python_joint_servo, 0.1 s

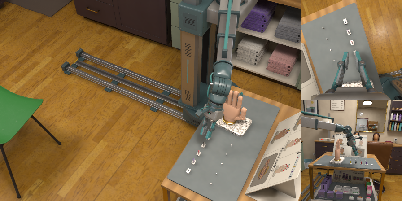R joints 70 83 119 122 -12 -60 -140, 285 -750 893, -3 -43 -90, -96 25 -8, 17. Torso joints 694. Base. Camera 652 -1618 2165, -40 53 -75, 84 53 -7
arm.servo_j([1.215, 1.450, 0.119, 0.122, -0.211, -1.052, -2.444])
arm.gripper.move(0.017)
torso.move(0.694)
base.move(0.000, 0.000, 0.000)

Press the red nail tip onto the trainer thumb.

arm.servo_j([1.242, 1.383, 0.128, 0.131, -0.202, -0.904, -2.691])
